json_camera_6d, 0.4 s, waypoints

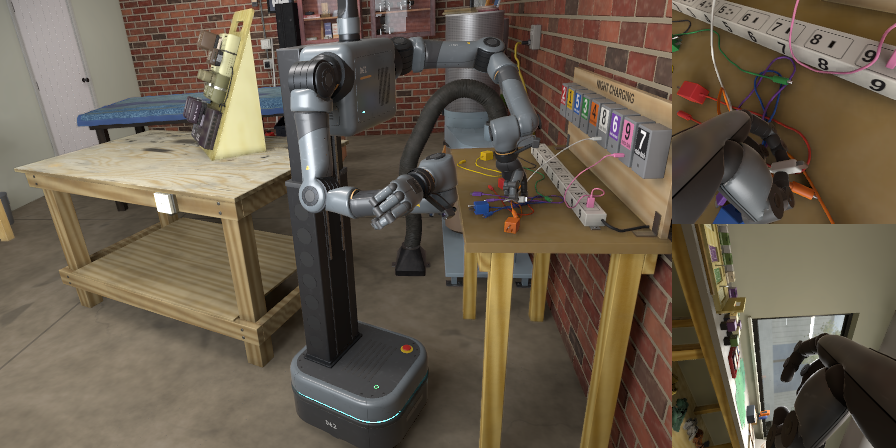R 71 3 959, -81 59 2, -9 -8 -99, 16, tips 17 24 107, 26 69 109, 6 44 75, -13 40 67. L 532 -61 1416, -5 100 -6, -55 -8 -83, 0, tips 16 -38 106, 25 -57 109, 6 -45 64, -14 -43 56. Base. Camera 1438, -8 -92 -39
{"right": {"position": [0.071, 0.003, 0.959], "rotation": [0.583, 0.804, -0.119, -0.089, -0.082, -0.993], "gripper": 0.016, "thumb": [0.017, 0.024, 0.107], "index": [0.026, 0.069, 0.109], "middle": [0.006, 0.044, 0.075], "ring": [-0.013, 0.040, 0.067]}, "left": {"position": [0.532, -0.061, 1.416], "rotation": [0.833, 0.005, -0.553, -0.551, -0.078, -0.831], "gripper": 0.000, "thumb": [0.016, -0.038, 0.106], "index": [0.025, -0.057, 0.109], "middle": [0.006, -0.045, 0.064], "ring": [-0.014, -0.043, 0.056]}, "base": [0.000, 0.000, 0.000]}

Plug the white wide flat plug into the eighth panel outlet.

{"right": {"position": [0.071, 0.003, 0.959], "rotation": [0.583, 0.804, -0.119, -0.089, -0.082, -0.993], "gripper": 0.016, "thumb": [0.017, 0.024, 0.107], "index": [0.026, 0.069, 0.109], "middle": [0.006, 0.044, 0.075], "ring": [-0.013, 0.040, 0.067]}, "left": {"position": [0.532, -0.061, 1.416], "rotation": [0.833, 0.005, -0.553, -0.551, -0.078, -0.831], "gripper": 0.000, "thumb": [0.019, -0.045, 0.103], "index": [0.025, -0.049, 0.104], "middle": [0.006, -0.045, 0.064], "ring": [-0.013, -0.043, 0.056]}, "base": [0.000, 0.000, 0.000]}
